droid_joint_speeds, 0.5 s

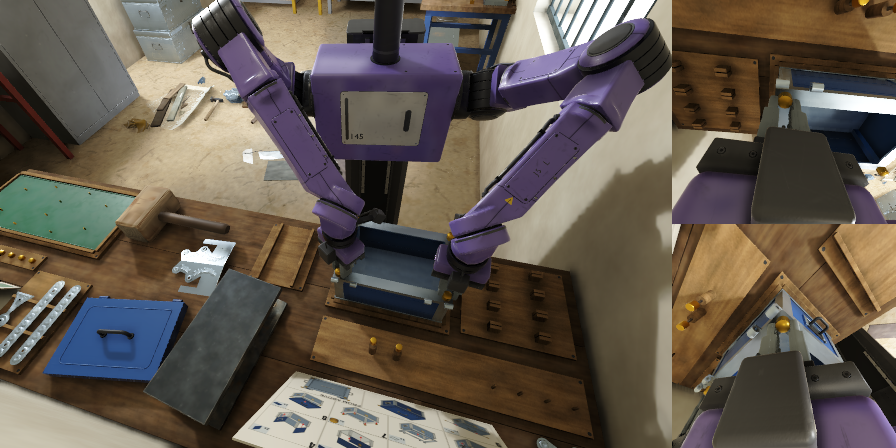R joints 142 7 34 109 -20 -54 110, 446 -75 137, -1 0 -100, -71 -70 0, 18. L joints 135 25 35 106 -35 -65 51, 485 157 137, 0 0 -100, -25 -97 0, 18. Torso joints 718. Base. Camera 815 -25 765, -62 -10 -78, -10 99 -4

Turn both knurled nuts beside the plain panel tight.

[-0.03, 0.07, 0.04, 0.03, -0.11, -0.03, -0.25, 0.65, 0.06, -0.10, -0.08, 0.00, 0.09, 0.08, 0.26, 0.65, -0.001, 0.000, 0.000, 0.000]
